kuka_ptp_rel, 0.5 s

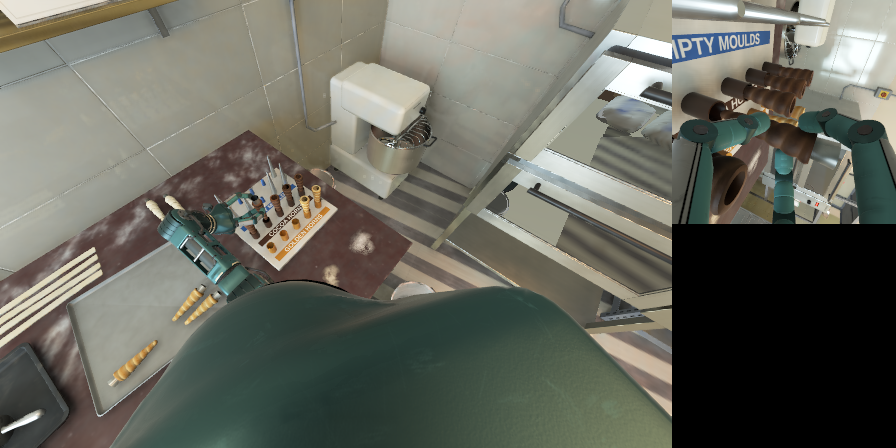R joints -22 31 75 -32 -95 103, 588 -1 915, 25 -90 -35, -25 -41 88, 33, tips 0 -24 151, 21 12 150, -22 13 151. Torso joints 656. Base. Camera 89 -32 1534, 44 -24 -86, -48 -88 0

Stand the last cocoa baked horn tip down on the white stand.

PTP_REL {A1 0.02, A2 -0.57, A3 -7.44, A4 0.06, A5 6.80, A6 4.26}
GRIP(17.9)
SET_index({index_x 0.9, index_y 0.0, index_z 0.7})
